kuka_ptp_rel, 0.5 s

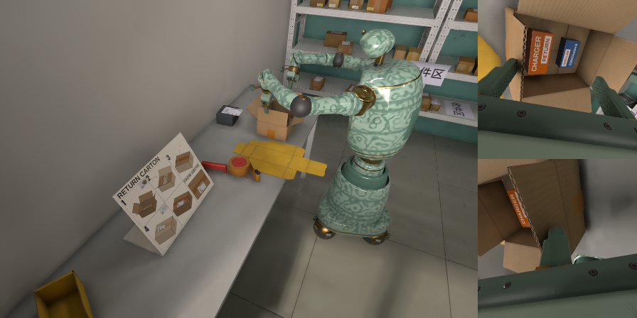R joints 98 13 -79 70 131 -92 71, 572 42 926, -11 48 -87, 19 -85 -50, 0. L joints 119 64 -101 96 142 -86 66, 548 289 964, 11 -45 -88, 18 -87 47, 110. Torso joints 218. Base. Camera -189 1520 1725, 48 -61 -63, -79 -62 0

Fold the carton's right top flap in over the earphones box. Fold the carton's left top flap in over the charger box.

R: PTP_REL {A1 -3.88, A2 -4.25, A3 1.46, A4 -1.69, A5 -3.80, A6 5.99, A7 -2.21}
L: PTP_REL {A1 0.70, A2 -11.74, A3 -3.26, A4 0.12, A5 -7.36, A6 -0.42, A7 12.14}
